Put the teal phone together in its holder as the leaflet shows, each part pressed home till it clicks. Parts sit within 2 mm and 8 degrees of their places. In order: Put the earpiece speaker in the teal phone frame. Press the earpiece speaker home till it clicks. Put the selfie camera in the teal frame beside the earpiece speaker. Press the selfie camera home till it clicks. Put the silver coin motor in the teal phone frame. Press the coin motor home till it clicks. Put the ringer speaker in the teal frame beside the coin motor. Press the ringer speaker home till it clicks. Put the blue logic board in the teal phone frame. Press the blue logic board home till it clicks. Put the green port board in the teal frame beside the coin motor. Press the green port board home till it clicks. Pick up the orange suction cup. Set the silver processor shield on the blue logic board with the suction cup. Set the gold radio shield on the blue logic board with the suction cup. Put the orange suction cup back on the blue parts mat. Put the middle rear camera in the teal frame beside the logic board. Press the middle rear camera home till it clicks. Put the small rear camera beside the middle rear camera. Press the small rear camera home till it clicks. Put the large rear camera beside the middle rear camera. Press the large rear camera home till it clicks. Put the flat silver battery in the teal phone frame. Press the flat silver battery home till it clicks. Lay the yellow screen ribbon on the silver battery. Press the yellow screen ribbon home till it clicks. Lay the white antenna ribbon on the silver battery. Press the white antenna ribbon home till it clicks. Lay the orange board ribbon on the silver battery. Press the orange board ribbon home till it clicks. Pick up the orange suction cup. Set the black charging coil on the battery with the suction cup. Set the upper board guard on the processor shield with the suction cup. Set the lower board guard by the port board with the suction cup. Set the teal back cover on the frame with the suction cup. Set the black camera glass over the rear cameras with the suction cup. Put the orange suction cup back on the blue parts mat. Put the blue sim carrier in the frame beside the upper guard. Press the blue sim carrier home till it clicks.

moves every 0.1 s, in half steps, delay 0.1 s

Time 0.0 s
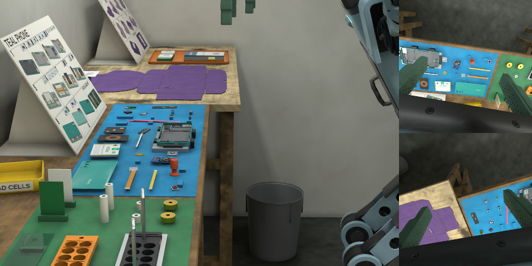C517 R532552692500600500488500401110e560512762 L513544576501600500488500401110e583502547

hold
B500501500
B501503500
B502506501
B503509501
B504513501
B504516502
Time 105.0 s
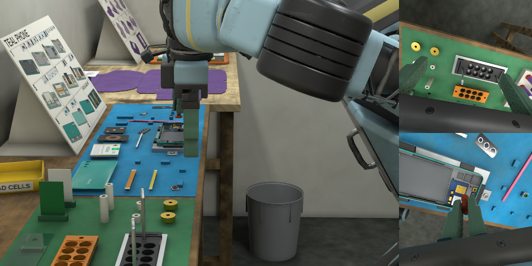C517 R486607637496600508450491586010e546548682 L495579487500600500499500400110e527530417

hold
hold
hold
hold
hold
R499502490
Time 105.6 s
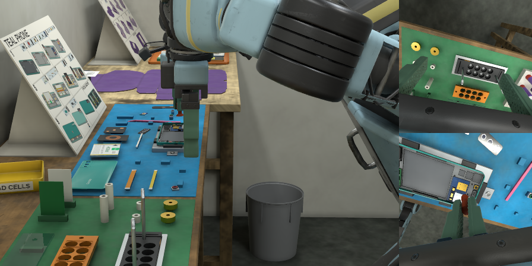C517 R486606637500600500450500587010e547548683 L495579487500600500499500400110e527530417

R499502474500496500500e482490495
R499500444500492500500
R497498416500490500500
R497502400500488500500
R496500394500488500500
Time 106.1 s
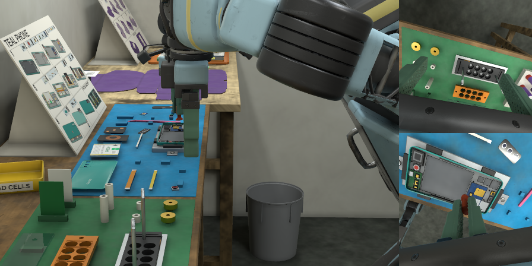C517 R486606626500600501446500584010e540546679 L495579487500600500499500400110e527529417

R496500394500488500500e428486448
R499500393499486502500e431484443
R499500393499486502500e432490434
R499500393498488499500e433492427
R496502394498488499500
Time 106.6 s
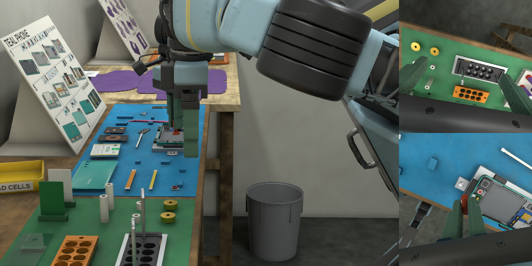C517 R485606600499600501437499578010e521543664 L495579487500600500499500400110e527529417

R496506394499486502500
R498518398499486502500
R498528407500490500500
R498538435500492500500
R500542463
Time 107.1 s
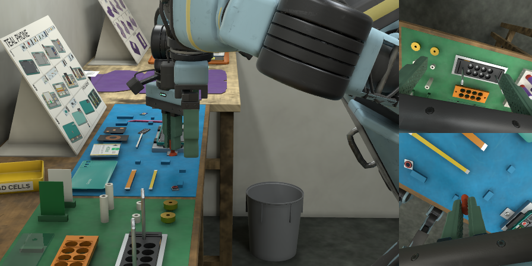C517 R485610570500600501428499569010e505545642 L495579487500600500499500400110e527529417

R501532487
R499518497
R500510500
R500506500
R500504500
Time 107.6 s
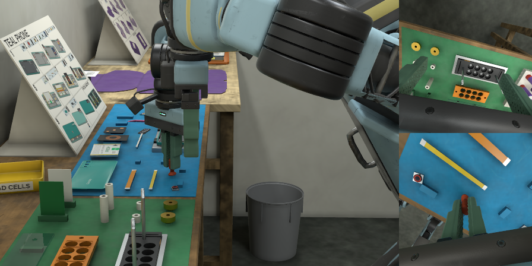C517 R485617565500600501426499568010e503549637 L495579487500600500499500400110e527529417

R499504502500500500521
Re500494500
hold
hold
hold
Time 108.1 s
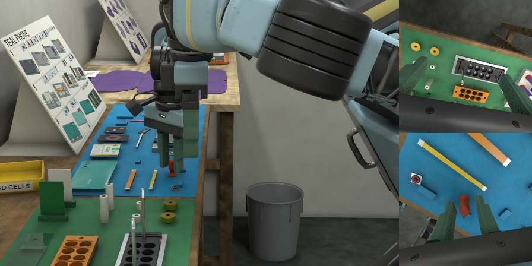C517 R484618565499600501426499568031e503548637 L495579487500600500499500400110e527529417

hold
R500492500
R500484500
R501472503500496500500
R501466510500490500500
R497474533500474500500
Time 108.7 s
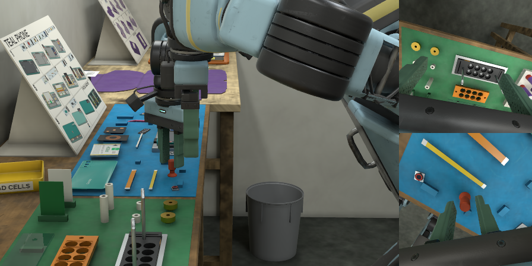C517 R485614565500600501425499567031e503547638 L495579487500600500499500400110e527529417

R497490558500456500491
R496498580500446500500
R495500594501444498500
R496500599501442498500e552498578
R496500599500442500500e557498574
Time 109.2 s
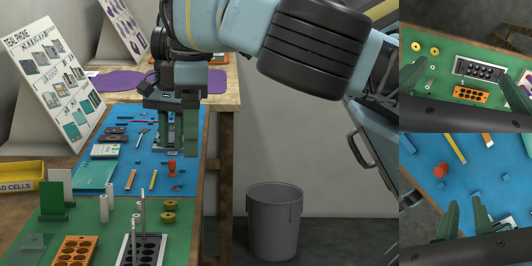C517 R484611582499600500406499533022e511546653 L495579487500600500499500400110e527529417

R496500599500442500500e560502569
R495500601501442498500
R496502599501442498500
R495500598501440498500
R495498598500440500500
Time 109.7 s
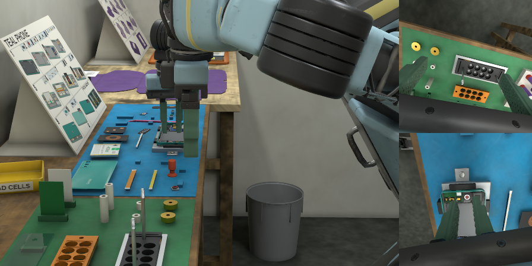C517 R483611609499600499402499479022e527547671 L495579487500600500499500400110e528529417

R496500599500442500500
R496500599503442499500
R495500598503442499500
R495500598500440500500
R496500599500440500500
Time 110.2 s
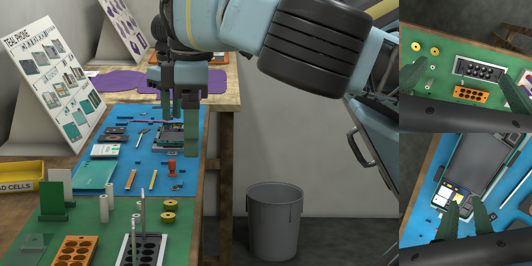C517 R481611636500600500428499431022e543549681 L495579487500600500499500400110e528529417

R496500599501442498500e538500517
R496502597501442498500e530498512
R497506590500442500500e525502509
R497514581500444500500
R498522556502458501500
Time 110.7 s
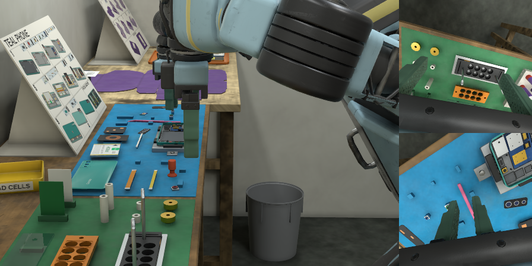C517 R480611662500600499475499403022e553550685 L495579487500600500499500400110e527529417

R498526529502474501500
R500520509
R499512502
R500506500
hold
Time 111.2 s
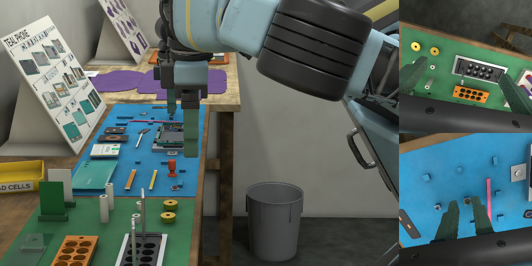C517 R480617670500600499497499400022e554552686 L495579487500600500499500400110e527529417

hold
R501506498
R500510496500498500500
R500510496
R499508497
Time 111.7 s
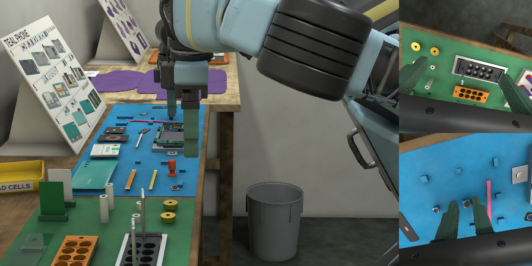C517 R480618670500600499497499400022e554552686 L495579487500600500499500400110e527529417

R499506497
hold
hold
R500500500500500500497
R500500500500500500496
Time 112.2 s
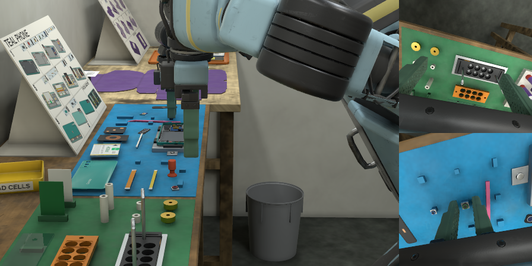C517 R480619669500600500497500400022e553552686 L495579487500600500499500400110e527529417

R500500500500500500497
hold
R500500500500500500497
hold
R500500500500500500497
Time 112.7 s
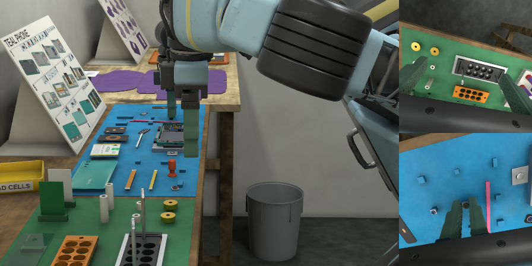C517 R480619669500600500497500400012e553552686 L495579487500600500499500400110e527529417

hold
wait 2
R501494498
R499484493
R498476471
R498474443
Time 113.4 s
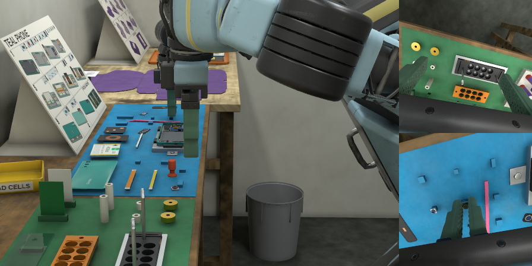C517 R480618668500600500497500400011e553552686 L495579487500600500499500400110e527529417

R496482417
R495492403e462488485
R496500401
R495500407
R499502433
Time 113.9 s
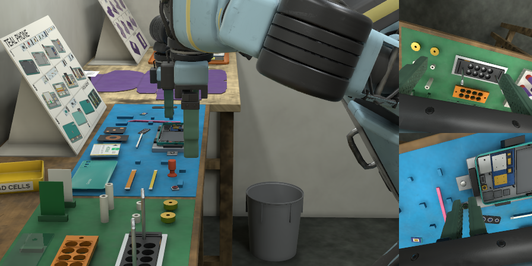C517 R479614649500600500497500400011e546550683 L495579487500600500499500400110e527529417

R498504462
R499502486
R500502496
hold
hold
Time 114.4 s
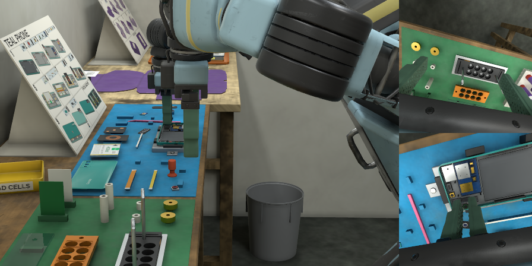C517 R479614637500600500497500400011e541550680 L495579487500600500499500400110e527529417

hold
R499504502500502500500
R497508501
R498508499498502499500
R501506498498502499500
R500504500499502502500
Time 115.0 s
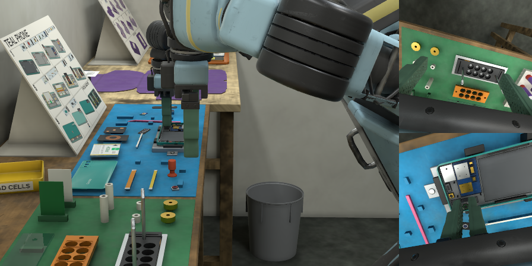C517 R478616637501600499496499400011e541550680 L495579487500600500499500400110e527529417

hold
hold
R500500500500500500504
hold
hold
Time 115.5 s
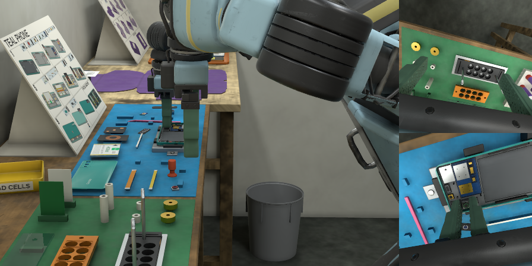C517 R478616637500600499495499400015e541551680 L495579487500600500499500400110e527529417

hold
R500496500
R500492500
R501494498501498498500
R502498497501496498500
hold
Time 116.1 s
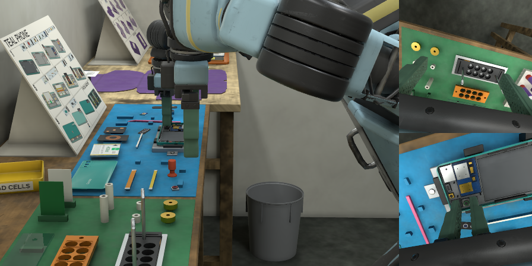C517 R479615637500600499496499400015e541550680 L495579487500600500499500400110e527529417

hold
R500500500500500500486
hold
hold
hold
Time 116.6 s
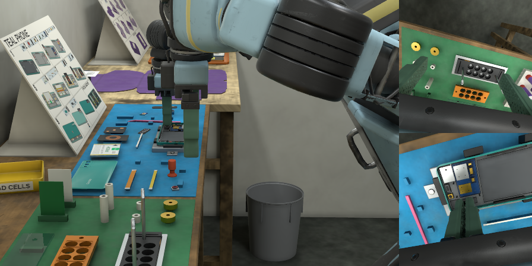C517 R479615636501600499497499400000e541550680 L495579487500600500499500400110e527529417

hold
R500504500
R500506500
R500510500
R500514500
R500522500
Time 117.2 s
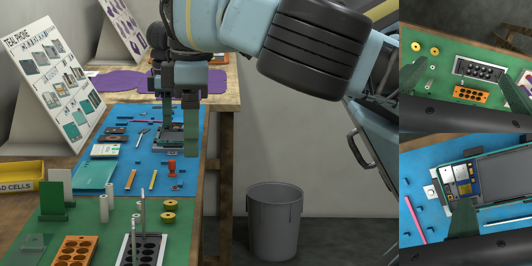C517 R479616636500600499497499400000e541551680 L495579487500600500499500400110e527529417

R500528500
hold
R502524501
R502512501
R502498501
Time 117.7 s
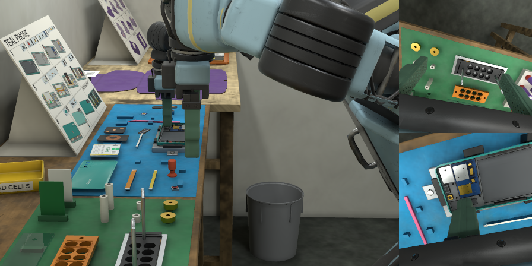C517 R479616637500600499497499400000e541551680 L496579487500600500499500400110e527529417

R500486500
R500476500500500500524
R501472498
R501476498e502484501
R500484500
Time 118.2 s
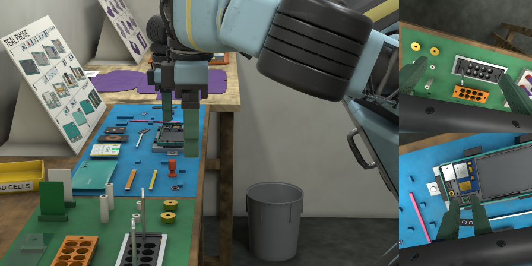C517 R479611636501600499497499400024e541550680 L495579487500600500499500400110e527529417

hold
hold
hold
R501502507500510500500
R500502516500522500500
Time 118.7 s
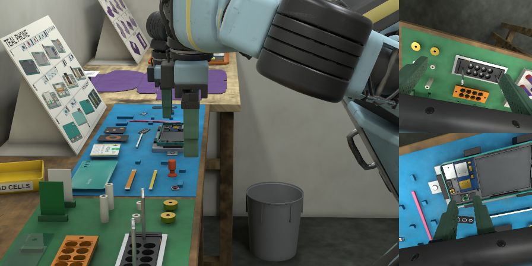C517 R479610636501600499497499400024e541548680 L495579487500600500499500400110e527530417

R501500535500538500500
R501500551500554500494
R502500561500560500500
R502500565500562500500
R501500567502562501500
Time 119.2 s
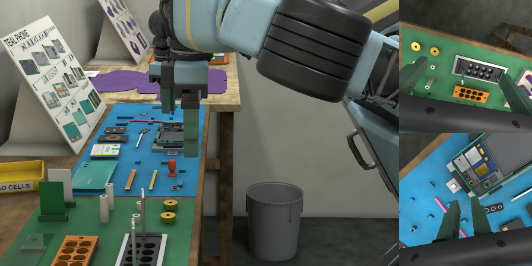C517 R479610649500600499454499411018e546549683 L495579487500600500499500400110e527530417

R504500566502560501500
R504500566500560500500e525498509
R502500565501562498500e519496506
R502500565501562498500e513498505
R502502565500560500500
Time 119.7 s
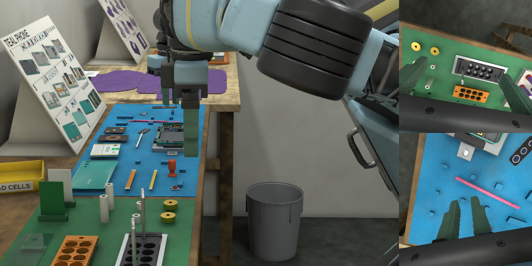C517 R479610667501600499412500452018e553550685 L495579487500600500499500400110e527529417

R501504563500560500500
R502512557500558500500
R502524540502544501500
R501528523502528501500
R500522509500514500500
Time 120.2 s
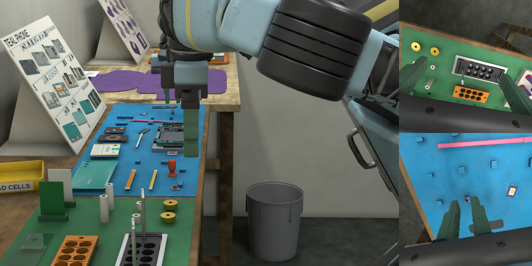C517 R480614681500600499400500499018e556551686 L495579487500600500499500400110e527529417

R499514502
hold
hold
hold
R498506499502500501500
R499512497503502499500
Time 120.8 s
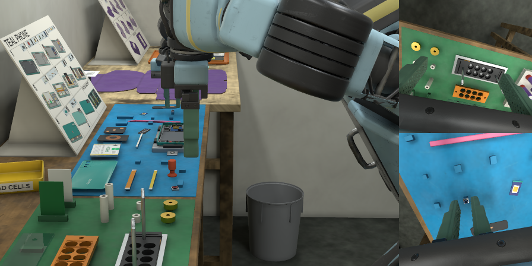C517 R480616682500600499400500503018e555552686 L495579487500600500499500400110e527529417

R499514497
R498510499
R500506500
R500504500
hold
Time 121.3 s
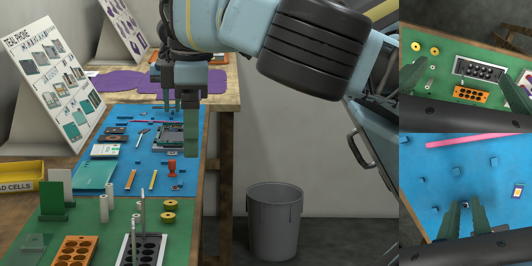C517 R479619681501600500400501504018e555552686 L495579487500600500499500400110e527529417

hold
R500500500500502500497
hold
hold
R500500500500500500497
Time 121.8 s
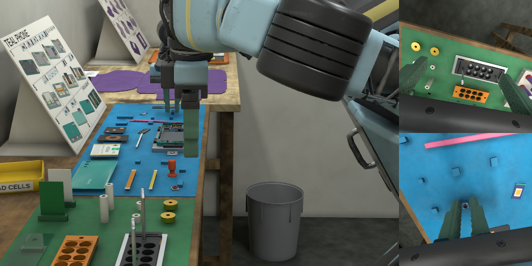C517 R479619681501600500400501505015e555553686 L495579487500600500499500400110e527529417

hold
R500500500500500500497
hold
R500500500500500500497
hold
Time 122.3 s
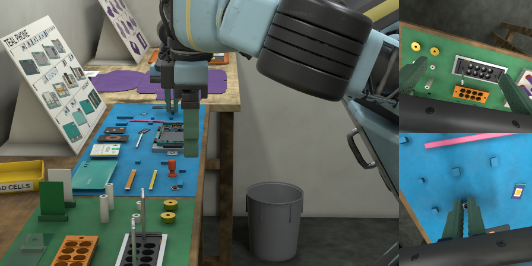C517 R479619681501600500400501505009e555553686 L495579487500600500499500400110e527529417

hold
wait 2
R501494498500498500500
R500484496500494500500
R500474484500480500500
R500468468500462500500
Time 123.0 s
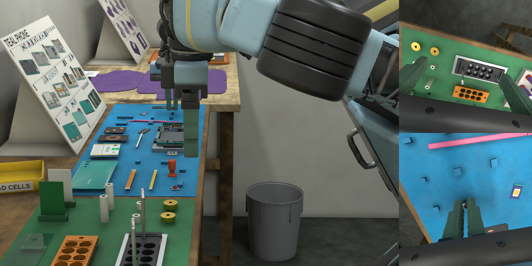C517 R479617681501600500400501501008e555552686 L495579487500600500499500400110e527529417

R497478452499450502500
R497490441500444500500e492490498
R498498435500442500500
R498498435498442499500
R499502433498440499500
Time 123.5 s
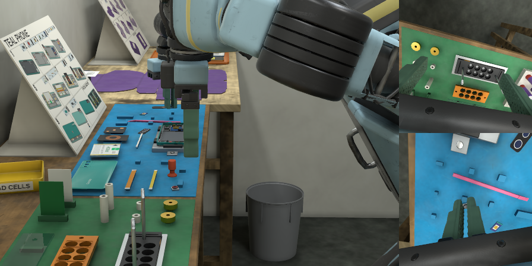C517 R479613666500600500411500454008e553550686 L495579487500600500499500400110e527529417

R499502433500440500500
R498500435500442500500
R498500435498442499500
R498500435498442499500e472490489
R498500435498442499500
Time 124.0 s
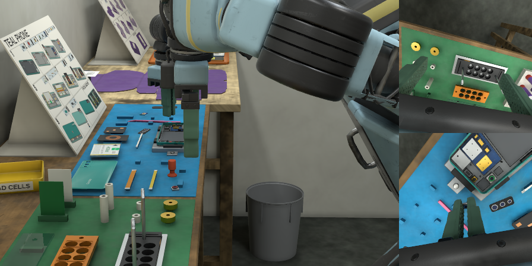C517 R479613650500600500445500416008e547550683 L495579487500600500499500400110e527529417

R498498439500444500500
R499502444500446500500
R499506461498460499500
R498508478498476499500
R499506493500488500500
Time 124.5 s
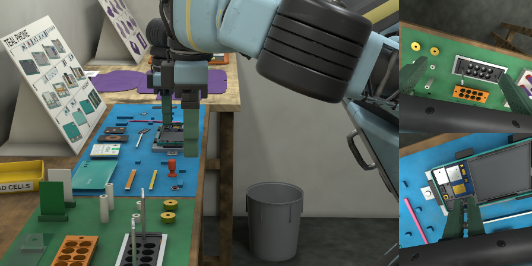C517 R479614634501600499494499400008e540549679 L495579487500600500499500400110e527530417

hold
hold
R500506500
R500508500499498502500
R500508500
